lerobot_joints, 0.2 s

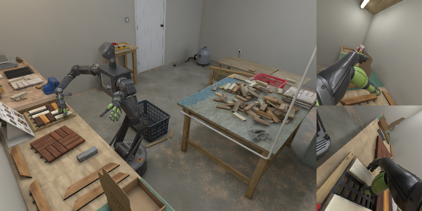R joints 53 71 -77 98 118 -42 -92, 438 -284 43, 31 7 -95, 1 100 7, 56, tips 15 11 124, 24 82 125, 7 82 125, -10 41 61, -22 40 55. L joints 9 42 33 143 0 -91 89, 391 500 413, 92 20 -34, 8 -94 -34, 96, tips 15 12 123, 21 -106 124, 4 -106 125, -13 -107 122, -28 -104 102. Torso joints 462. Base. Camera 846 1437 1126, -58 -61 -54, -73 68 1
{"right_j1.pos": 53.5, "right_j2.pos": 71.2, "right_j3.pos": -77.4, "right_j4.pos": 98.1, "right_j5.pos": 118.1, "right_j6.pos": -41.8, "right_j7.pos": -92.4, "right_grip.pos": 58, "right_thumb_x.pos": 14.9, "right_thumb_y.pos": 11.4, "right_thumb_z.pos": 124.4, "right_index_x.pos": 24.0, "right_index_y.pos": 82.1, "right_index_z.pos": 125.3, "right_middle_x.pos": 6.6, "right_middle_y.pos": 82.3, "right_middle_z.pos": 125.2, "right_ring_x.pos": -9.8, "right_ring_y.pos": 41.0, "right_ring_z.pos": 61.0, "right_little_x.pos": -21.6, "right_little_y.pos": 39.6, "right_little_z.pos": 54.8, "left_j1.pos": 8.5, "left_j2.pos": 41.9, "left_j3.pos": 32.9, "left_j4.pos": 143.4, "left_j5.pos": 0.2, "left_j6.pos": -91.0, "left_j7.pos": 89.4, "left_grip.pos": 100, "left_thumb_x.pos": 15.1, "left_thumb_y.pos": 12.0, "left_thumb_z.pos": 123.1, "left_index_x.pos": 21.1, "left_index_y.pos": -105.7, "left_index_z.pos": 124.2, "left_middle_x.pos": 4.0, "left_middle_y.pos": -106.3, "left_middle_z.pos": 125.3, "left_ring_x.pos": -12.5, "left_ring_y.pos": -106.9, "left_ring_z.pos": 121.6, "left_little_x.pos": -28.2, "left_little_y.pos": -104.4, "left_little_z.pos": 102.2, "t1.pos": 461.7, "forward.pos": 0.0, "left.pos": 0.0, "turn_left.pos": 0.0}

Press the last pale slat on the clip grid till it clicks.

{"right_j1.pos": 54.5, "right_j2.pos": 72.1, "right_j3.pos": -76.9, "right_j4.pos": 99.3, "right_j5.pos": 117.7, "right_j6.pos": -42.7, "right_j7.pos": -90.9, "right_grip.pos": 58, "right_thumb_x.pos": 15.0, "right_thumb_y.pos": 11.3, "right_thumb_z.pos": 124.4, "right_index_x.pos": 24.0, "right_index_y.pos": 82.2, "right_index_z.pos": 125.2, "right_middle_x.pos": 6.6, "right_middle_y.pos": 82.4, "right_middle_z.pos": 125.2, "right_ring_x.pos": -9.8, "right_ring_y.pos": 41.2, "right_ring_z.pos": 63.8, "right_little_x.pos": -21.4, "right_little_y.pos": 39.5, "right_little_z.pos": 55.8, "left_j1.pos": 8.5, "left_j2.pos": 41.9, "left_j3.pos": 32.9, "left_j4.pos": 143.4, "left_j5.pos": 0.2, "left_j6.pos": -91.0, "left_j7.pos": 89.4, "left_grip.pos": 100, "left_thumb_x.pos": 15.0, "left_thumb_y.pos": 11.9, "left_thumb_z.pos": 123.1, "left_index_x.pos": 21.1, "left_index_y.pos": -105.6, "left_index_z.pos": 124.2, "left_middle_x.pos": 4.0, "left_middle_y.pos": -106.2, "left_middle_z.pos": 125.3, "left_ring_x.pos": -12.6, "left_ring_y.pos": -106.9, "left_ring_z.pos": 121.5, "left_little_x.pos": -28.2, "left_little_y.pos": -104.4, "left_little_z.pos": 102.2, "t1.pos": 461.7, "forward.pos": 0.0, "left.pos": 0.1, "turn_left.pos": 0.0}
